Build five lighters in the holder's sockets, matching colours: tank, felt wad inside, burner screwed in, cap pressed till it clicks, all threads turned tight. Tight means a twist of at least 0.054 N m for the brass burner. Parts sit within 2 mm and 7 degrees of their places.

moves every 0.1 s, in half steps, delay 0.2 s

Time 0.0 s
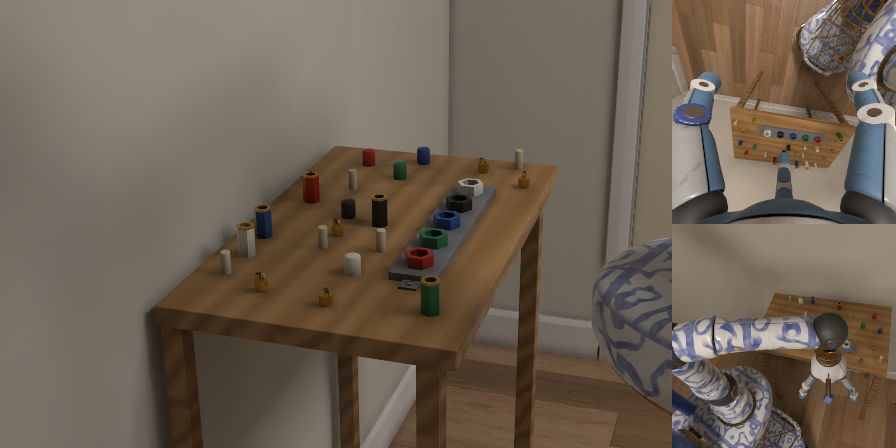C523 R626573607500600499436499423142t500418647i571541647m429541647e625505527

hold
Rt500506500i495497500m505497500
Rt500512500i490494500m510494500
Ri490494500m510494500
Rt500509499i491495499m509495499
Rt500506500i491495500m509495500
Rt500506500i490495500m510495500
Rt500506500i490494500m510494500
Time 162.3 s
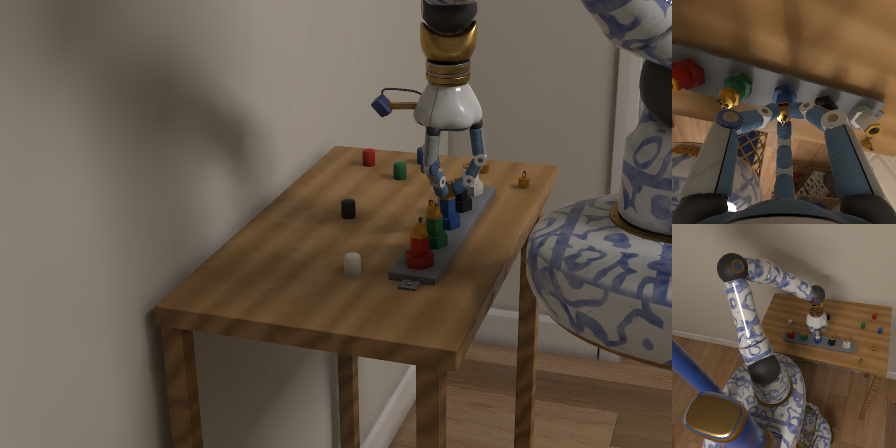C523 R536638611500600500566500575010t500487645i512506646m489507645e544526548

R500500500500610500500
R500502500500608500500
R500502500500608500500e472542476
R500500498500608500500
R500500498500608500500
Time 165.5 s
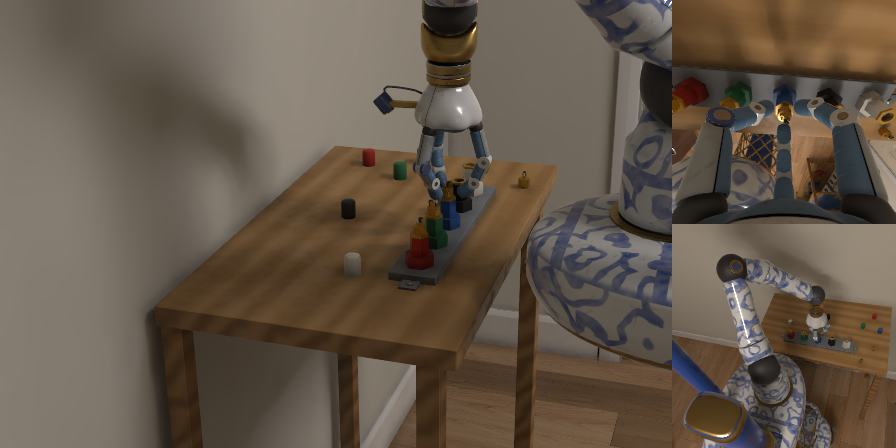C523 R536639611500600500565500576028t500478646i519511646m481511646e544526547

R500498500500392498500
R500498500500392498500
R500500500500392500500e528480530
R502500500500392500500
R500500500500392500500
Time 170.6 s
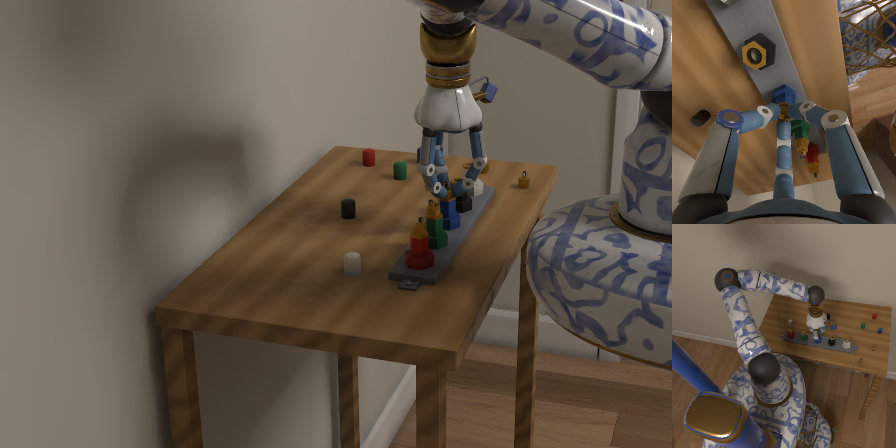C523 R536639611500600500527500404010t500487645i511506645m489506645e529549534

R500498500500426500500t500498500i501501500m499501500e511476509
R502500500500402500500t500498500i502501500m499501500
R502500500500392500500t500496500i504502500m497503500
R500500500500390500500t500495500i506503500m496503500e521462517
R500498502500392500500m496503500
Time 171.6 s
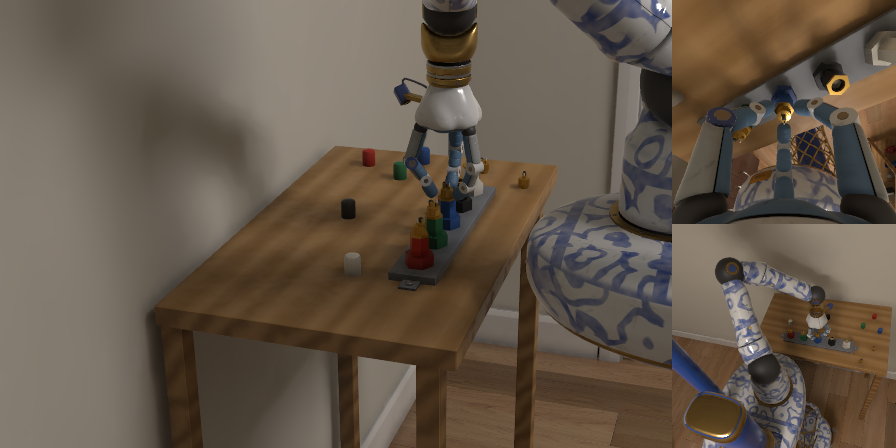C523 R536639611500600499596500528027t500478646i519511646m482510646e538532543

R500500502500392498500
R500500502500392500500i500500501e532468532
R500498500500392500500
R500498498500392500500
R500500500500392500500
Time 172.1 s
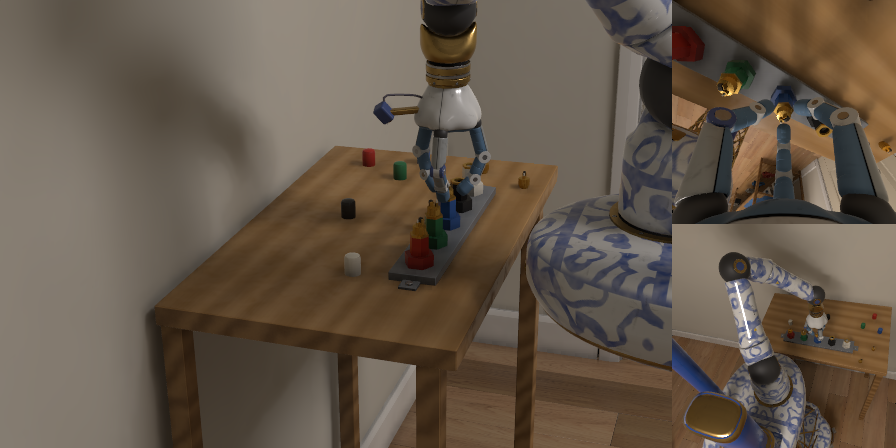C523 R536639611500600500523500597028t500478647i519511646m481511647e547523551

R500500502500392500500e526480530
R500500500500392500500
R500500500500390498500
R502498500500392498500
R500498500500394500500
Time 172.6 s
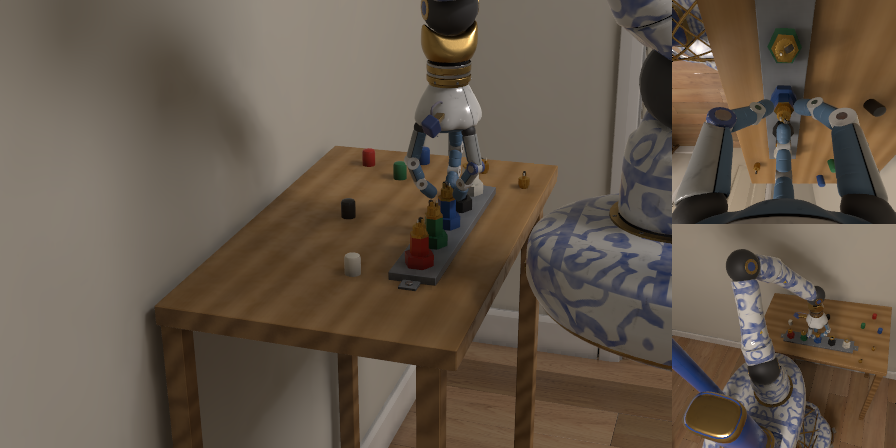C523 R536639611500600500427500569028t500478647i519511647m481511647e556516560

R500500500500392500500e519490521
R500500500500398500500
R500500500500432500500
R500500500500468500500
hold
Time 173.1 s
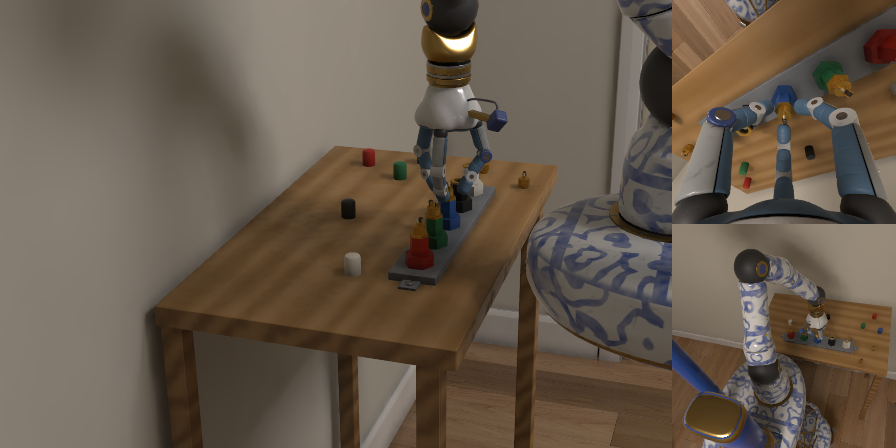C523 R536639611500600500403500474028t500478647i519511647m481511647e562513567

hold
hold
R502498502t500506500i494497500m505498500
Rt500511500i490494500m510495500
Rt500503499i495497498m504498499
R500500500500504500500t500509496i487493493m512493494
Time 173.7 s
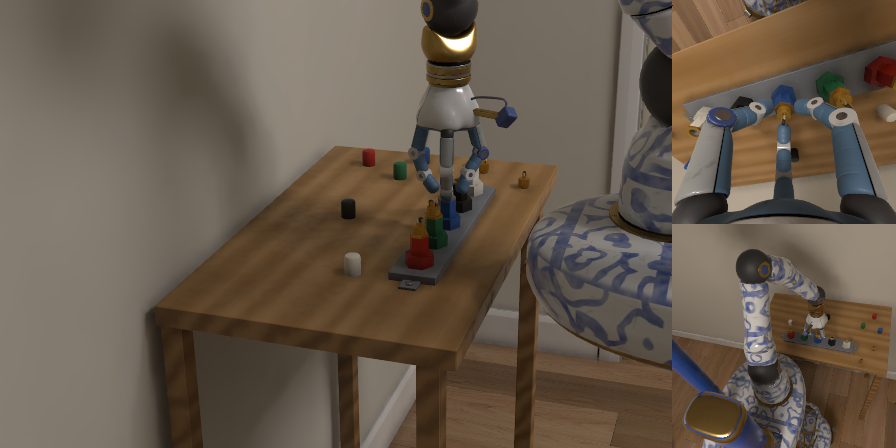C523 R536639611500600500408500461027t500479647i519511647m481510647e563513568

R500500500500512500500t500504499i495497498m504497498
R500500500500524500500t500511496i487493494m513493494
R500498500500548500500t500517492i479488488m520489488
R500498500500570500500t500519489i476486483m523486484
R500500500500588500500e478510475
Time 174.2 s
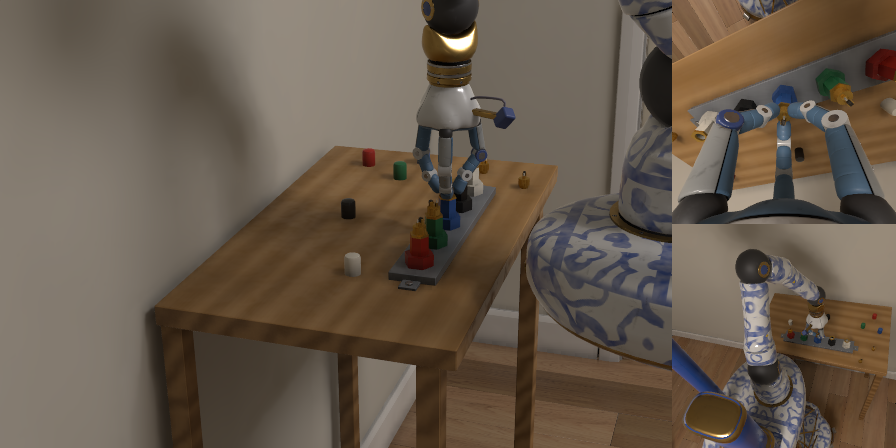C523 R536639611500600500405500470012t500486646i512507646m488507646e563513567

R500500500500604500500
R500500500500608500500
R500500500500608500500
R500500500500608500500e470518468
R500500500500608502500
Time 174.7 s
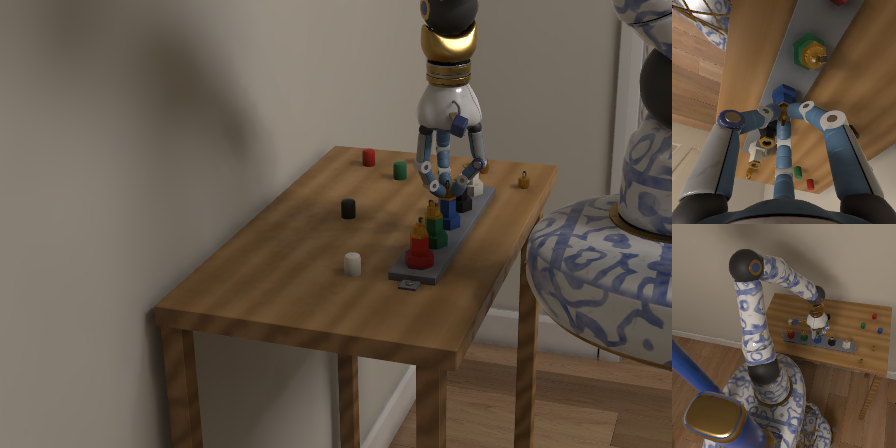C523 R536639611500600500415500553010t500487646i511506646m489507646e557516561

R500500500500608502500
R502500500500610500500e464526464
R500500500500608500500
R500500500500608500500
R500500500500610500500e466536466
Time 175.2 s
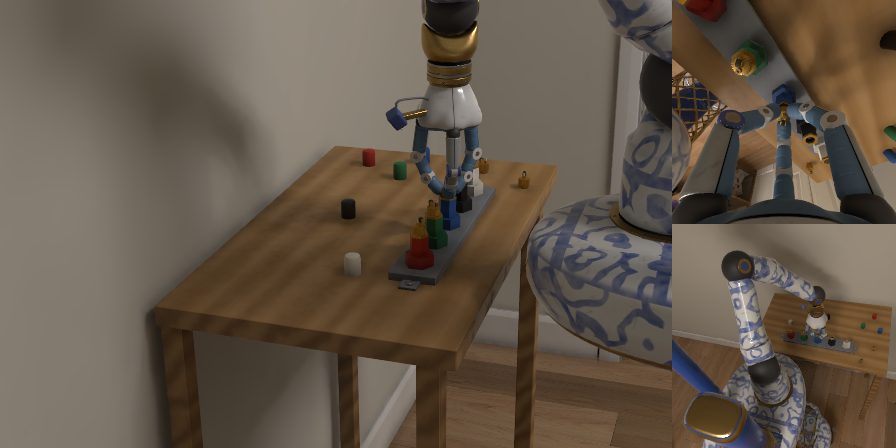C523 R536639611500600500504500600010t500487646i511506646m489507646e549521552

R500500500500608500500
R500500500500608500500
R502500500500606500500e468540472
R502500500500586500500
R500500500500568500500
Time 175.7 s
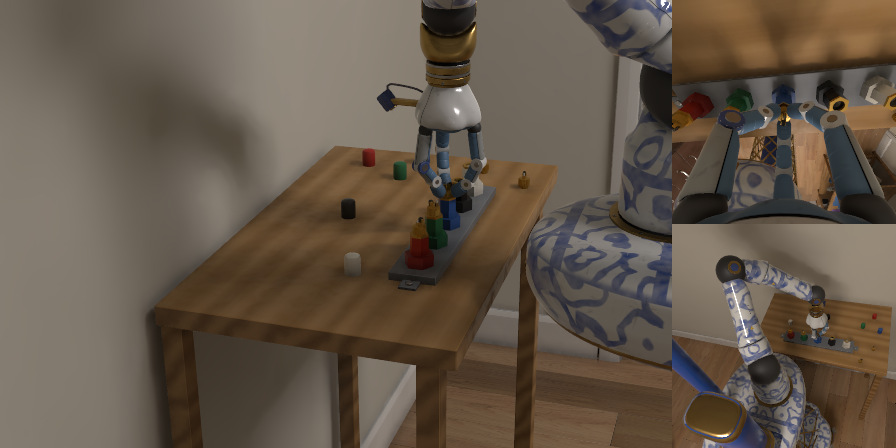C523 R536639611500600500588500547010t500487646i511506646m488507646e540531544

R500500500500562500500
R500500500500560500500i476488483m522487485e483526485
R502500500500560500500
R502500500500560500500
R502500500500558500500i474491483m519483485
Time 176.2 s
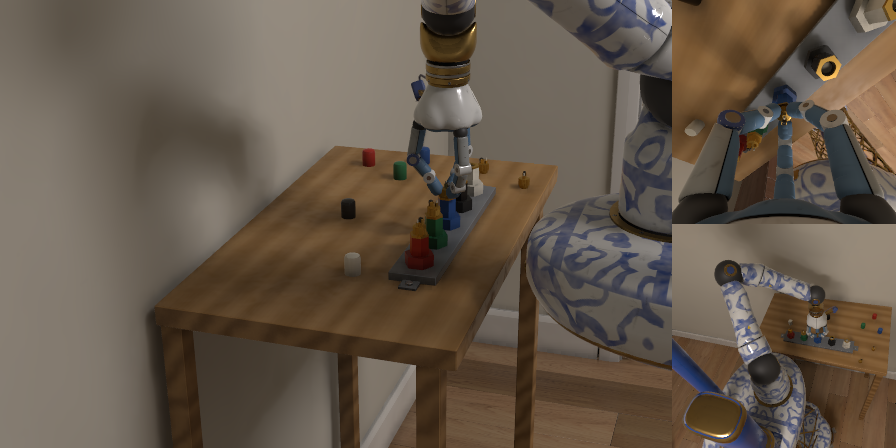C523 R536639611500600500598500479010t500487646i512505646m490508646e534538539

R502500500500560500500i472493483
R502500500500560500500i472494483m517481486e487526489
R502500500500558500500
R502500500500544500500i471496483m516480486
R502500500500498500500
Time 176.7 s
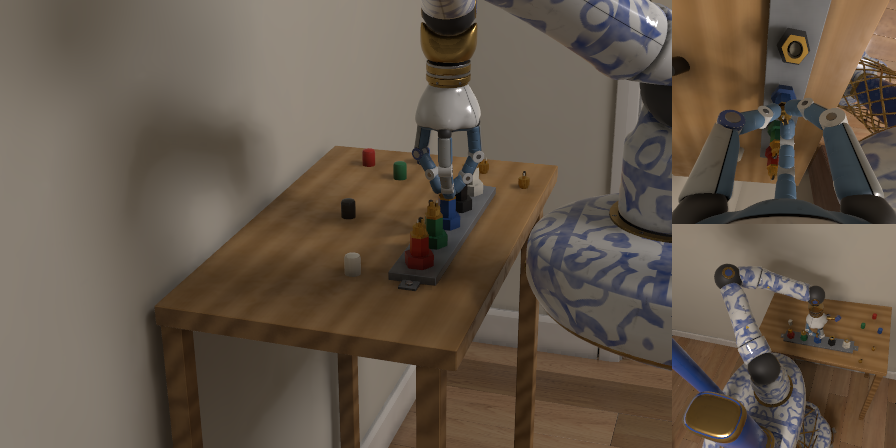C523 R536639611500600500571500429010t500487646i513502646m492510645e531544536

Rt501518490i470498483m513478486
hold
R500500500t501518490i470498483m514477486
hold
Rt501517491i472496484m515480486
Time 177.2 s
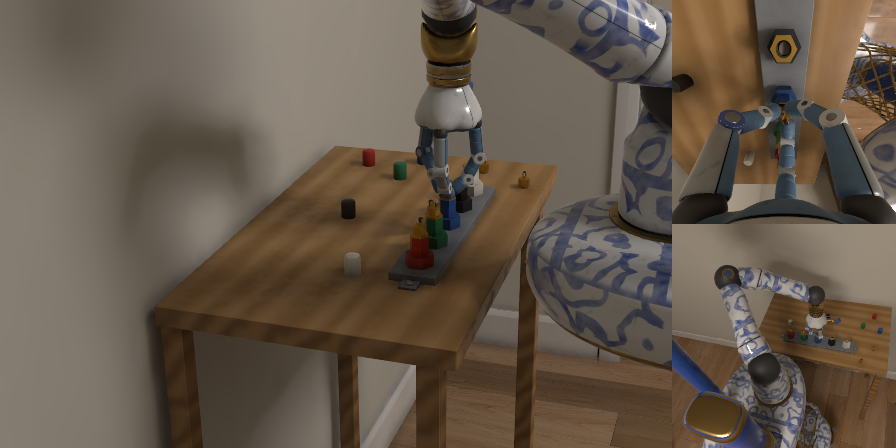C523 R536639611500600500564500423010t500487646i513502646m492510646e531545536

Rt500508496i487499494m506490495
Rt500499500i500500501m501500500
Rt500499500i501501500m499500500
Rt500499500i501501500m498501500
Rt500499499i501502499
R500498500500498500500t500497499i502503499m496501499
R500488500500470500500t500494500i504506500m493500500
R500474502500430500500i503506501e520468503
R513466517500408500500t500497501i502505501m495499501
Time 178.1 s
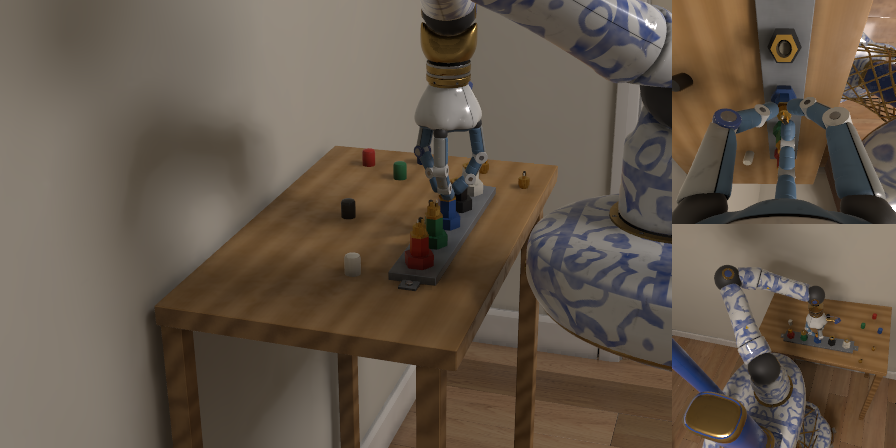C523 R536638611500600500566500425017t500483646i516504646m489512645e531545536

R530464538500404500500m497499501
R546472559500404500500
R556486571502404498500i500501500
R561496576502402498500
R561498578502402500500e532468596
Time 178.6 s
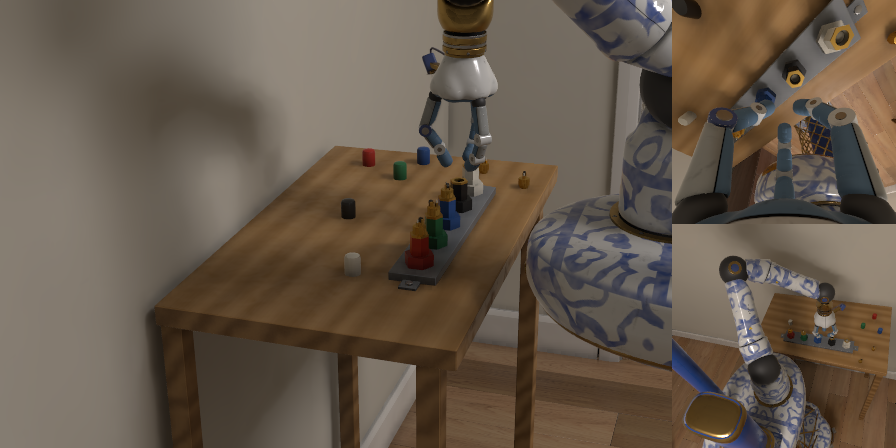C523 R543631620499600499600501503026t500479647i519510647m482511647e538532546

R561502578502404500500
R561506576502404498500
R561516574500402498500
R558530573500402500500e534504594
R548544559502402500500e527512583
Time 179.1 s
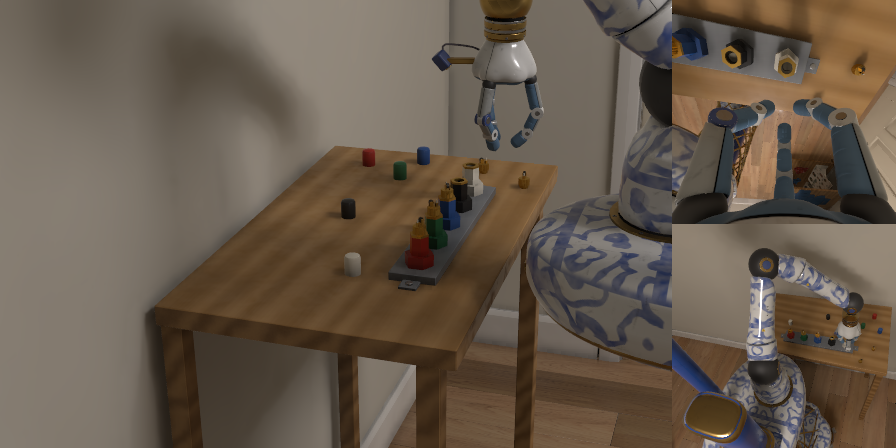C523 R560632642500600500558500582026t500479647i518510647m482511647e547524573

R532552540502404500500e526514569
R517546521502434500500
R509532510502472500500
R502516500
R500506498500500500500
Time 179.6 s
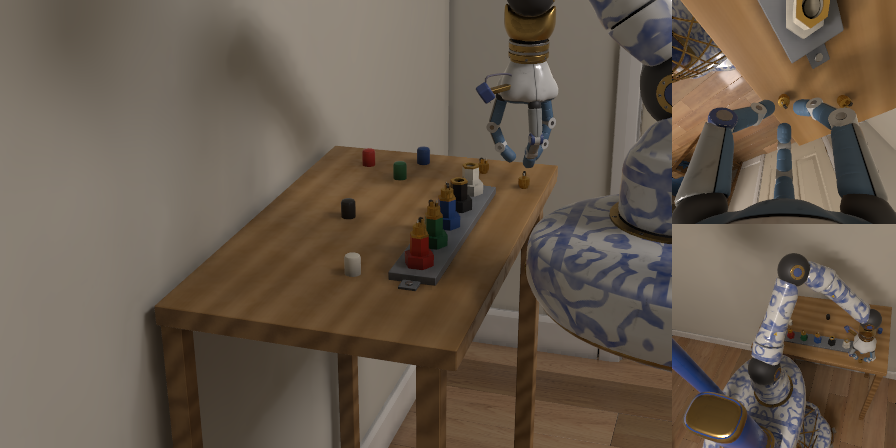C523 R569643654500600500485500599026t500479647i518510647m482511647e555527594

hold
hold
hold
R500508500
R500516500
R500520500
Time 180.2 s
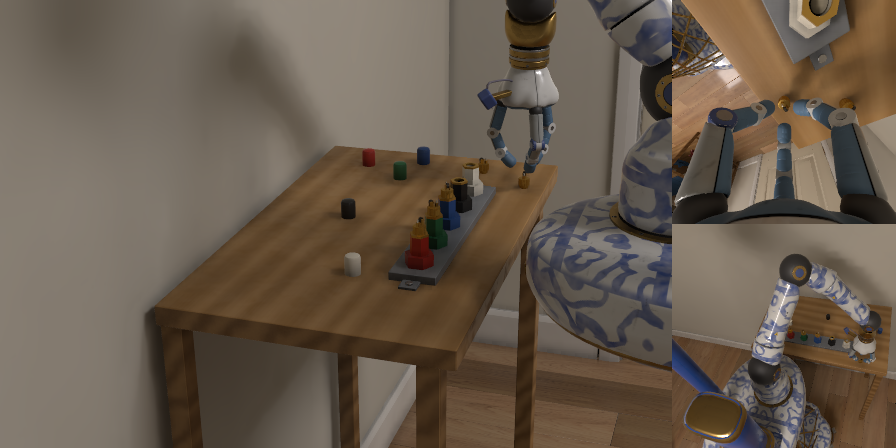C523 R569645654500600500484500599026t500479647i518510647m482511647e555527595

R498522500
R500520500
R500516500
R500508500
R500502500
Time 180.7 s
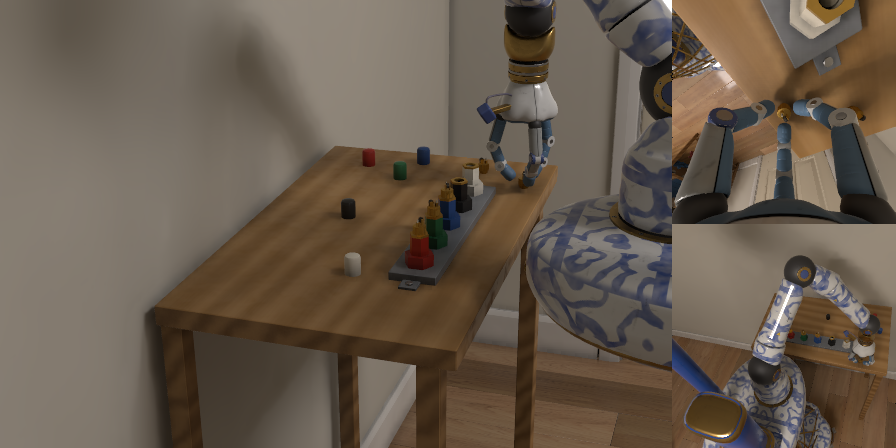C523 R569651654500600500484500599026t500479647i518510647m482511647e554530598

hold
R500500500
hold
R500500500
Rt500503500i497499500m502498500
Rt500509500i492496500m507495500
Rt500502499i497498499m503498499
Rt500508497i489494495m511494495
Rt500504500i497498500m503498500
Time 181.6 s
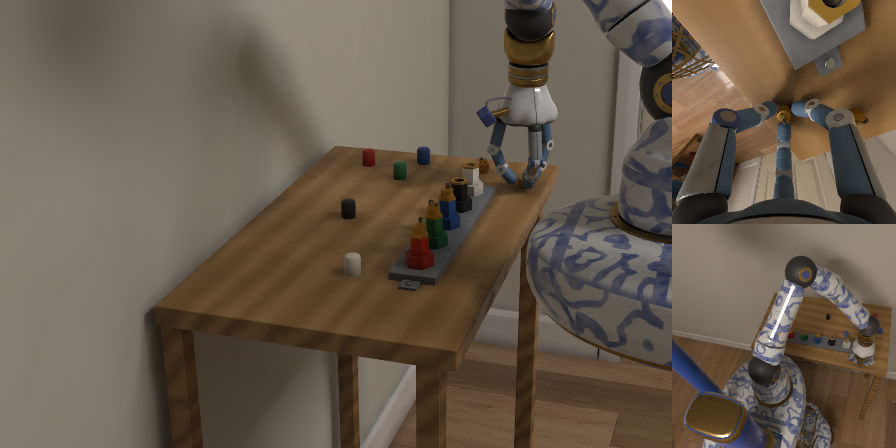C523 R569651654500600500484500599017t500484647i515509647m485508647e554531599

Rt500501501i501501501m498501501
R500498500500492500500t500504497i493496496m507496496
R500496500500456500500t500511493i483490489m517490489
R500490500500418500500t500517490i478487484m523487484
R500480500500402500500t500516491m521488486e532476498
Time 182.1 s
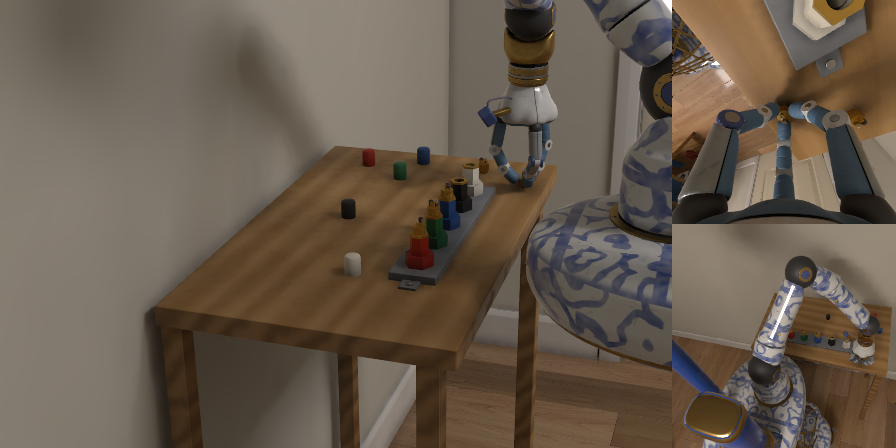C523 R569651654500600500477500597012t500486646i512507646m488507646e554530599

R498472500500398500500
R492462496500400500500i480489486
R488454493500400500500
R479454489500398498500
R471460486500398498500
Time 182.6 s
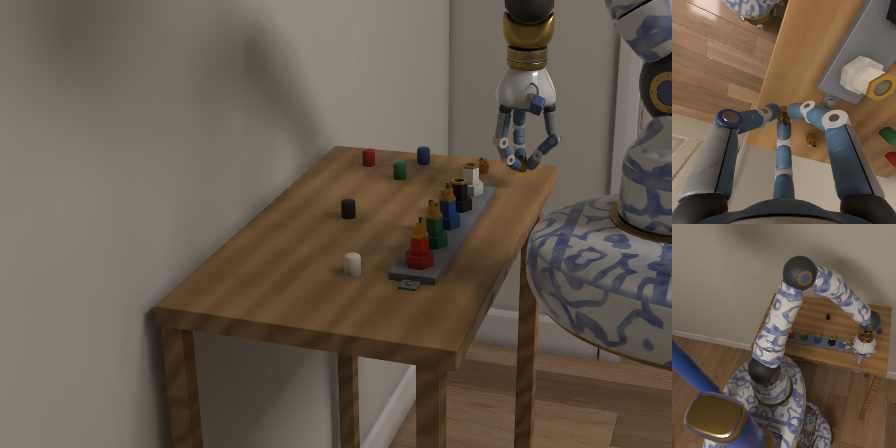C523 R568644653499600500408499539010t500487645i511506645m489506645e563523598

R461472482500398500500e519480479
R457484479500398500500e511486483
R455492477500400500500e509490489
R455498477500400500500e510494493
R461500480500400500500e508496498
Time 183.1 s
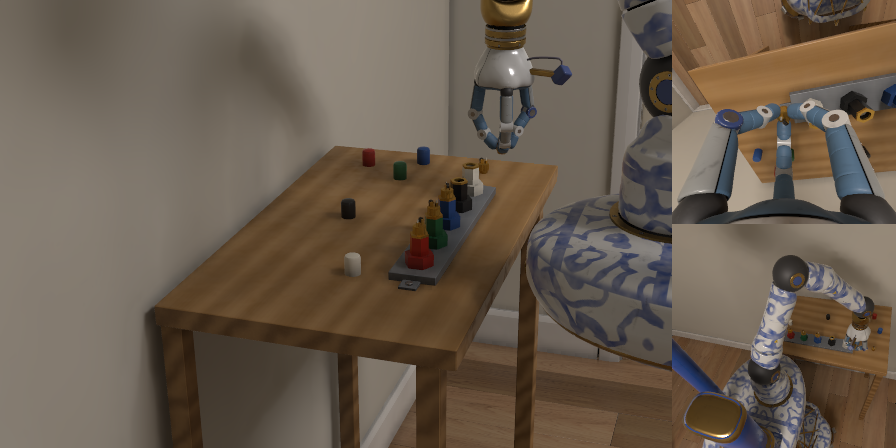C523 R559636648500600500417500444010t500487645i511506645m489506645e570517592

R467500482500398500500
R473500486500398500500
R479500489500406502500
R486498495500442502500
R492498496
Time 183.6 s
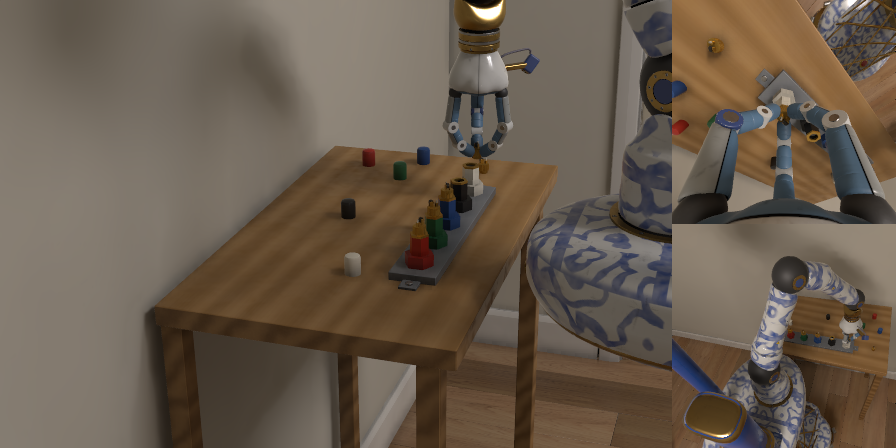C523 R549636643500600500499500400010t500487645i511506645m489506645e573516591

R496500498
hold
R500500500500500500500
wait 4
R500502500
R502506500
R502508500
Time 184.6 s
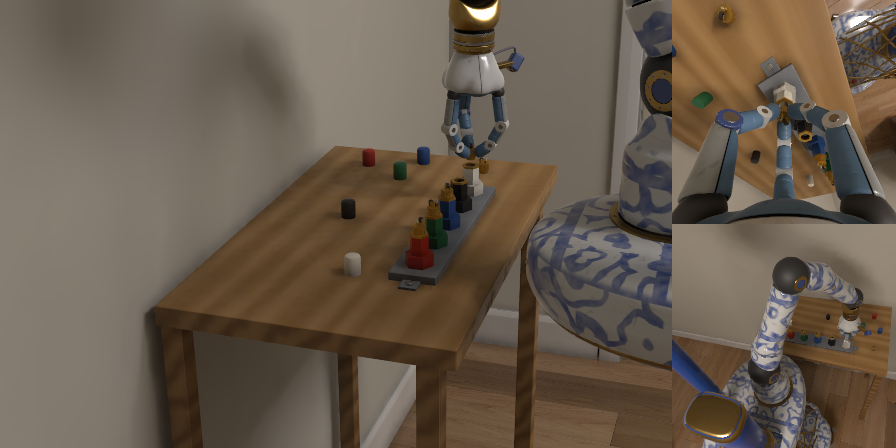C523 R547636643500600500516500401010t500487645i511506645m489506645e574515592

R500510500
R500510500
R500506500
hold
hold
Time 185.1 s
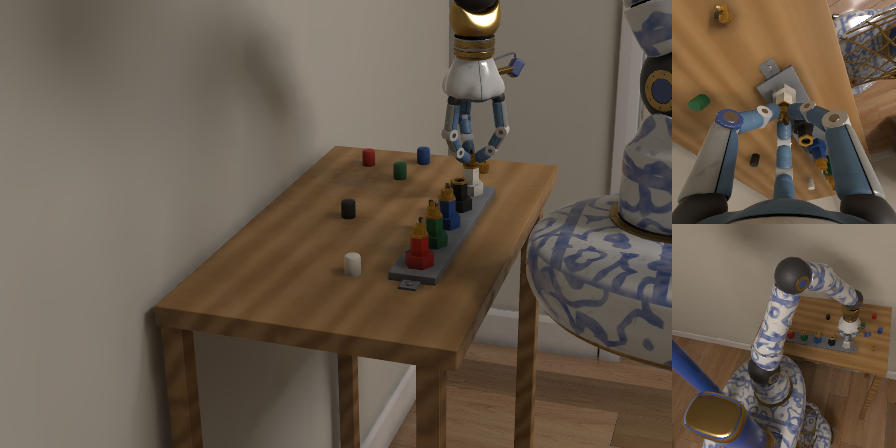C523 R548638643500600500515500401010t500487645i511506645m489506645e573516593

R500502500500516500500
R500502500500536500500
R500502500500556500500
R500502500498572500500i479490487
R500502500498590500500
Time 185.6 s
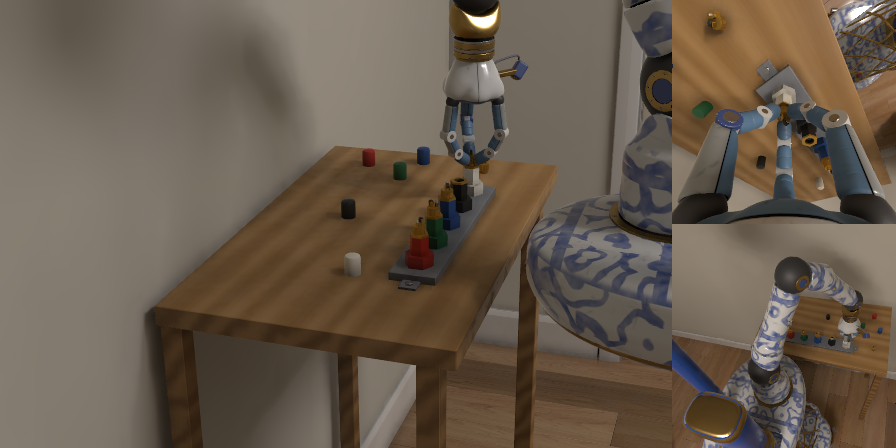C523 R548639643500600500502500400010t500487645i511506645m489506645e572517593

R500502500500604500500
R500502500500608500500
R500502500498610500500
R500502500498610500500
R500502500500610500500
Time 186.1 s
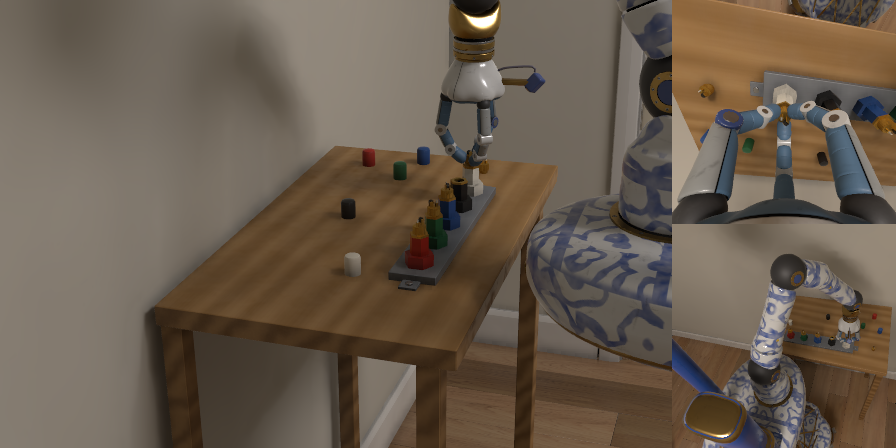C523 R548639643500600500425500433010t500487645i511507645m489507645e568517590

R500502500500610500500e467510482
R500502500500610500500
R500502500500610500500
R500502500498610500500
R500502500498608500500
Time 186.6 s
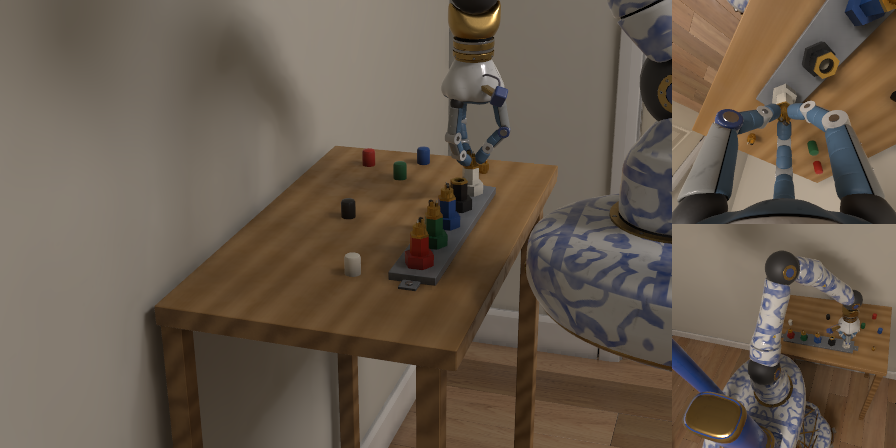C523 R548639643500600500405500531010t500487645i511507645m489507645e560519586

R500502500500610500500e463518480
R500502500500610500500
R500502500500610500500
R500502500500610500500
R500502500500610500500e461526478
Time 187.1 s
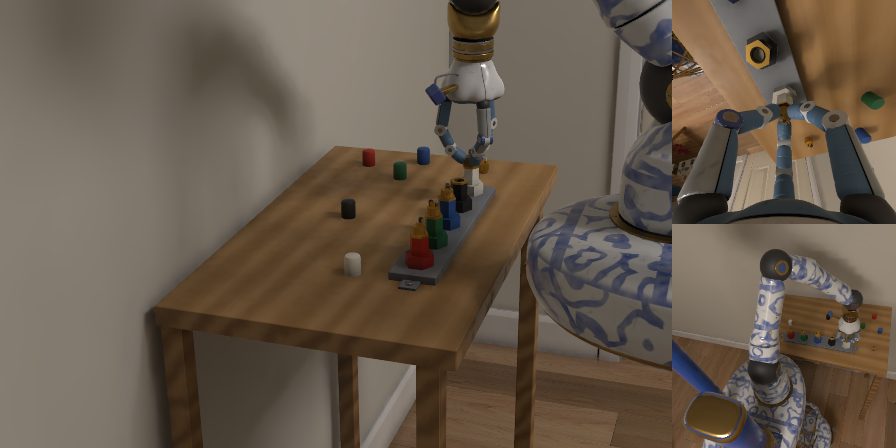C523 R548639643500600500470500595010t500487645i511507645m489507645e551523581

R500502500500610500500
R500502500500610500500
R500502500500610500500
R500502500500608500500e461534482
R500502500500608500500
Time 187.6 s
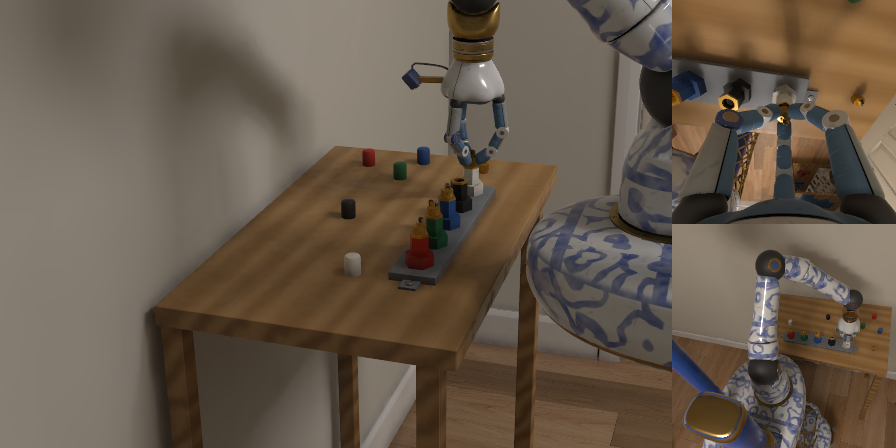C523 R548639643500600500575500567010t500487645i511507645m489507645e542530576

R500502500500610500500
R500502500500610500500
R500502500500608500500e467540486
R500502500500608500500
R500504500500610500500
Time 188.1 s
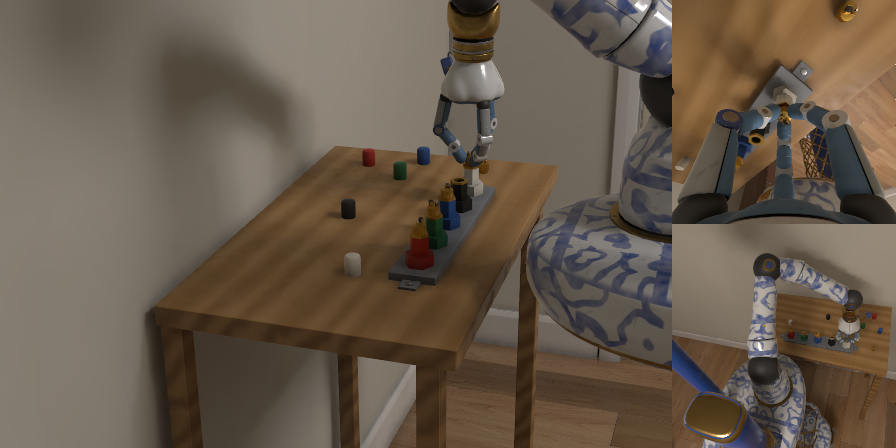C523 R547639643500600500595500469010t500487645i511507645m489507645e533539572

R500504498500610500500e475538489
R500502498500602500500
R500502500500570500500
R500504500500536500500
hold
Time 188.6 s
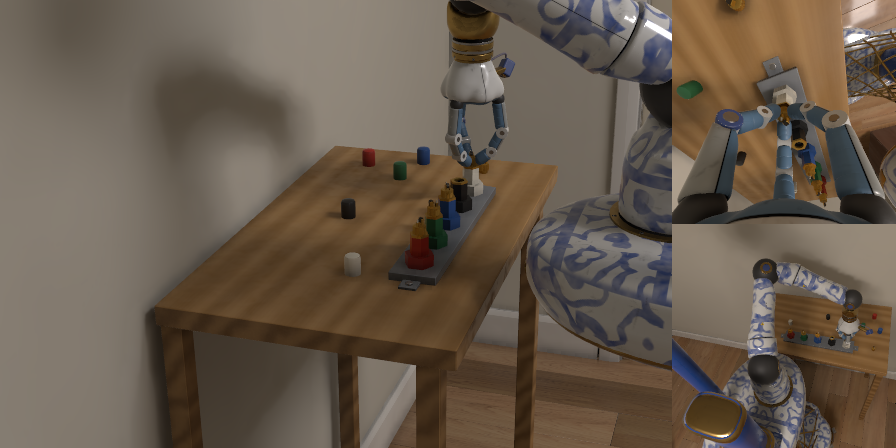C523 R547639643500600500523500403010t500487645i511506645m489507645e526548569

R500502500498502500500
hold
hold
Rt500507497i489495494m511493494
R500502498500496500500t500501500i499500500m501500500
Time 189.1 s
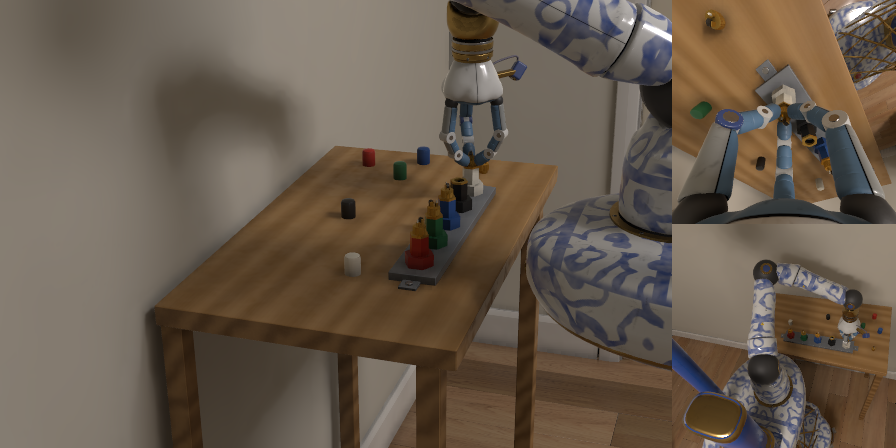C523 R547639643500600500506500400010t500487645i511507645m489507645e525550569

R500502498500478500500t500499500i501500500m499500500e502498500
R500504500500452500500t500499500i501501500m499501500
R500504500500424500500t500498499i502501499m499501499
R502502500500400500500t500498500i502501500m498502500e518470507
R500500500500392500500t500496500i503501500m497502500
R500498500500392500500t500498500
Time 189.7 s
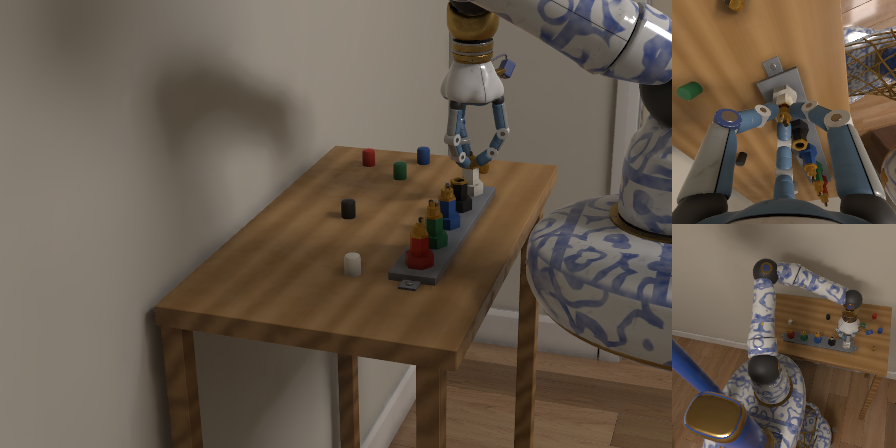C523 R547639643500600500539500408015t500485645i513508645m487508645e527547570

R500498500500390500500t500497501i503502501m497502501e525466511
R500498500500390498500t500498501i503502501m497501501
R500500500500392498500t500497501m497501501
R500500500500392500500
R502498500500392500500e533468514
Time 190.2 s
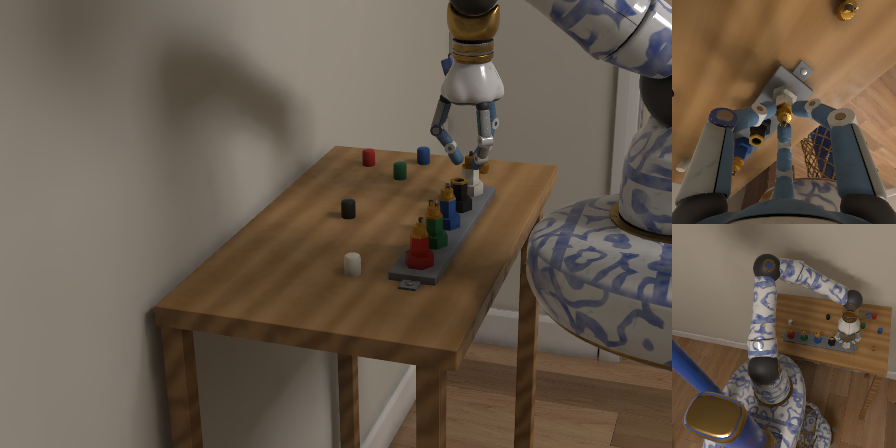C523 R547639643500600500599500488023t500481646i517510646m483510646e533538573

R500498500500390500500
R500500502500390500500
R500500502500392500500
R500498500500392500500e531476516
R500498498500392500500i501500500
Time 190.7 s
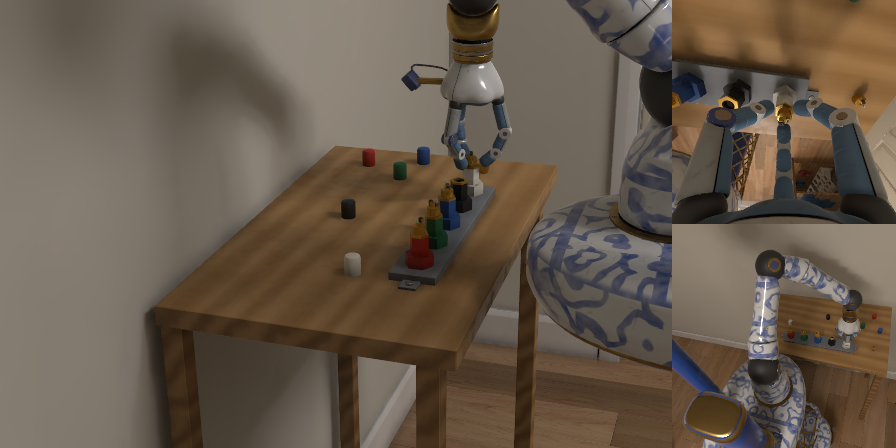C523 R548639643500600500560500580026t500479646i518511646m482510646e543529577

R500500500500392500500
R502500502500392500500
R500500500500392500500
R500500498500392498500e527488514
R500498500500392498500
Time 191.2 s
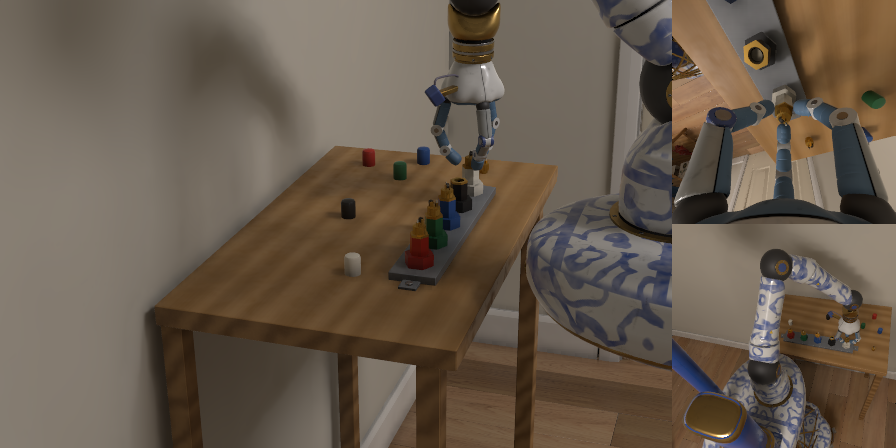C523 R548639643500600500461500592027t500479646i519511646m482510646e553522582

R500498500500394500500
R502500502500402500500
R500500500500416500500
R498500500500450500500
R500500500500484500500
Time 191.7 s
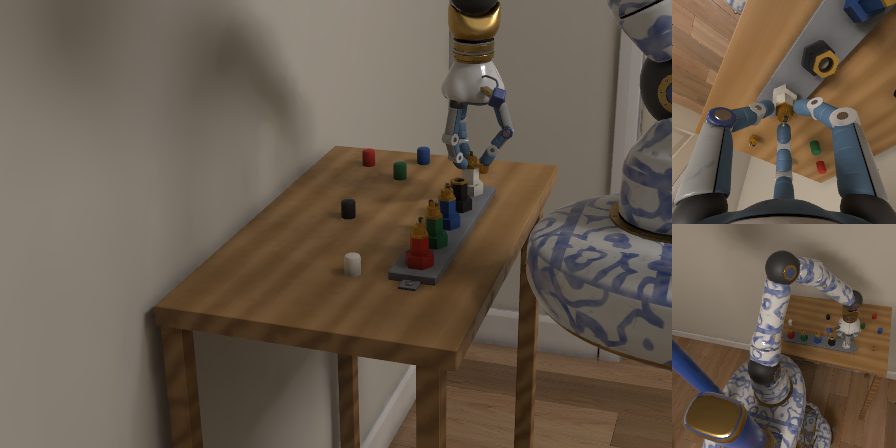C523 R548639643500600500401500516027t500479646i519511646m482510646e561519587

hold
hold
R500496500t500505500i496498500m505498500
R500492500t500511500i491495500m509495500
Rt500502499i497499499m503498499
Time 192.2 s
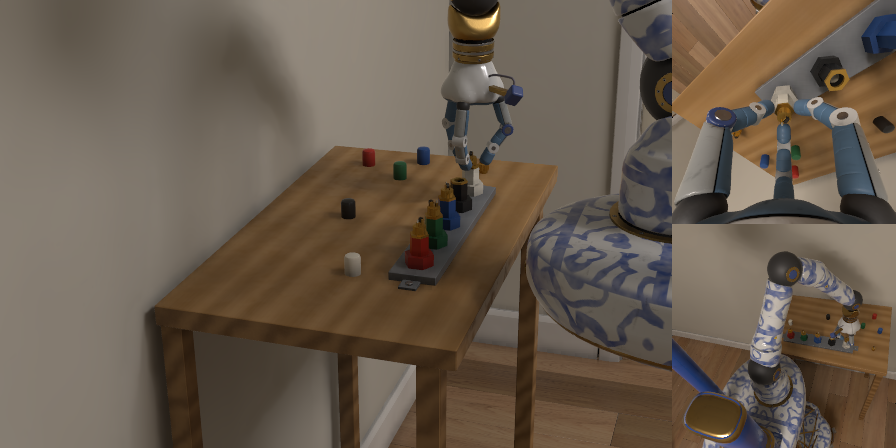C523 R548639643500600500400500493027t500479646i519511646m482510646e563519588

R500498500500504500500t500508496i489494494m511493494
R500500500500512500500t500502499i497499499m503498499e490504495
R500500500500524500500t500510497i489494495m511494495
R500500500500548500500t500516493i482490490m519490489
R500500500500570500500t500519490i477487485m523487484
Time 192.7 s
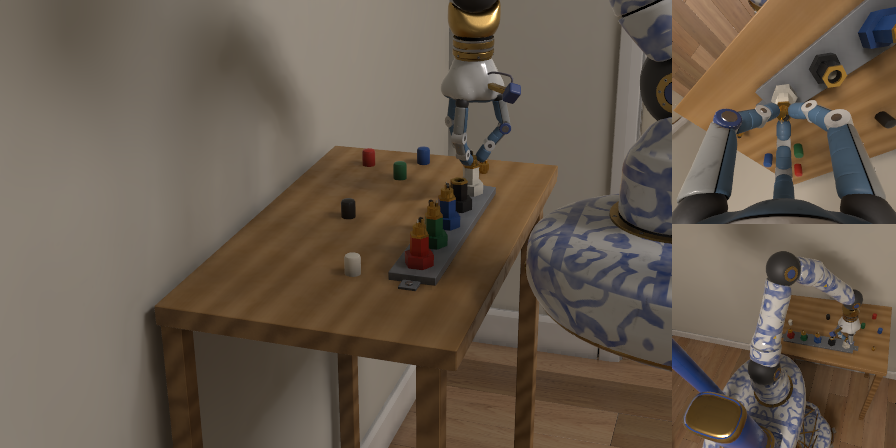C523 R548638643500600500400500500013t500486646i513507645m488507646e562518587

R500498500500590500500
R500498500500602500500
R500500500500608502500
R500500500500610502500e465516482
R500500500500608500500
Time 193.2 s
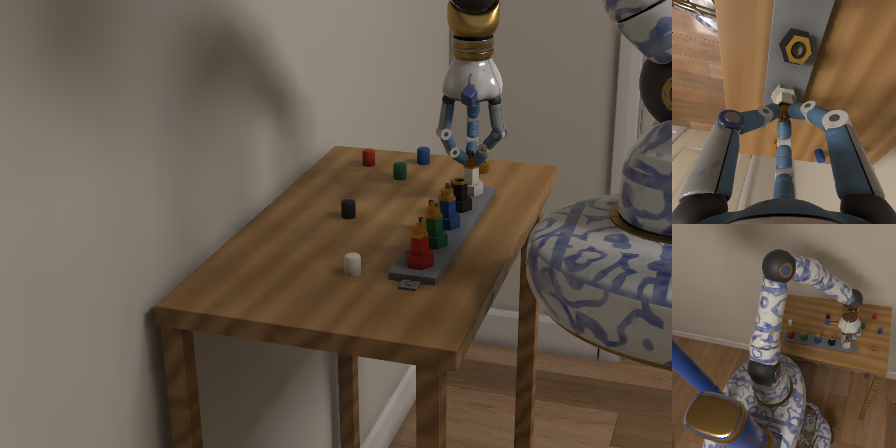C523 R548638643500600500430500571010t500487646i512507645m489506645e557520584

R498500500500606500500
R500500500500610500500
R500500500500610500500e463526480
R500500500500608502500
R500500500500608502500
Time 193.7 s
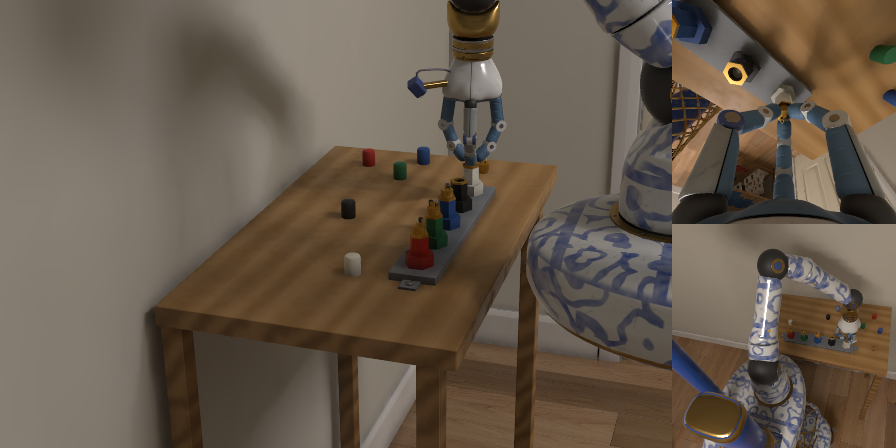C523 R548638643500600500527500596010t500487646i512507645m489506645e548525579

R500500500500608500500e461532482
R500500500500608500500
R500500500500608500500
R500500500500610500500
R500502500500610500500e467538484
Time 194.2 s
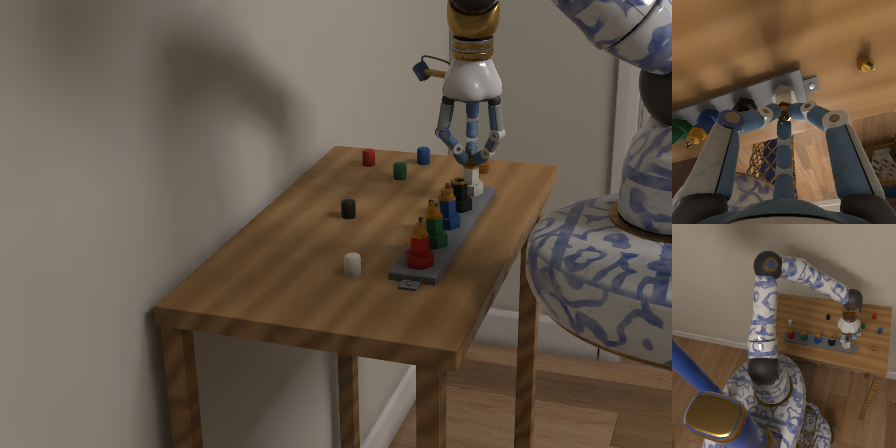C523 R547638643500600500597500526010t500487646i512507645m489506645e538533574

R500502500500610500500
R500500500500608500500
R500500500500608500500e473538490
R500500500500610500500
R500500500500604500500
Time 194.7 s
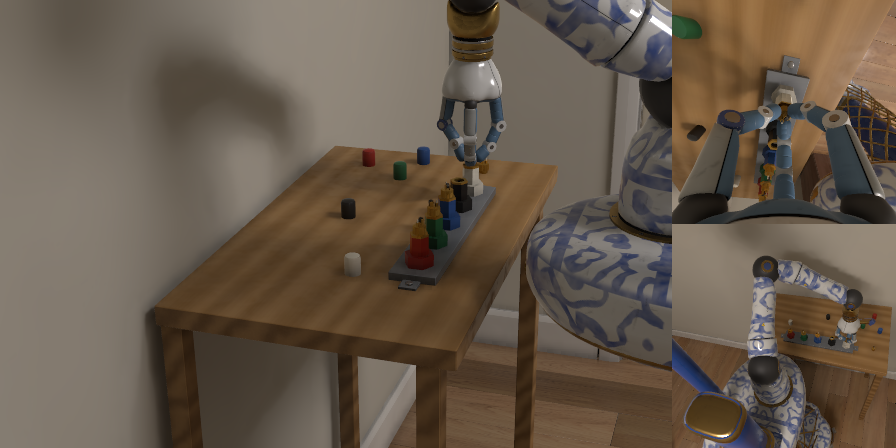C523 R547638643500600500571500429010t500487646i512507645m489506645e530542571

R502500500500578500500
R500500500500546500500e490518497
R500500500500522500500
hold
hold
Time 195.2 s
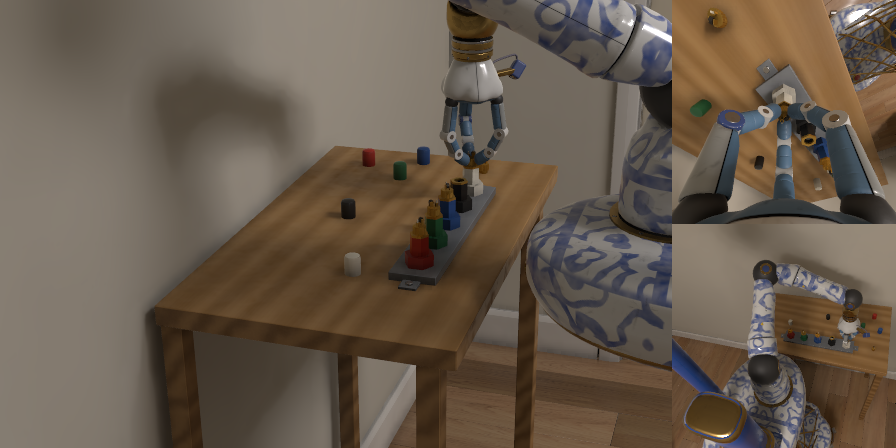C523 R547638643500600500507500400010t500487646i512507645m489506645e525550569

R500500500500500500500t500514493i483491490m517490490
R500500500500498500500t500505498i494497497m506496497
R500500500500478500500t500499500i501500500m499500500
R500500500500454500500t500499500i501500500m499501500
R500500500500424500500t500498500i502500500m499501500e512478505
R502500500500402500500t500498500i502501500m499501500
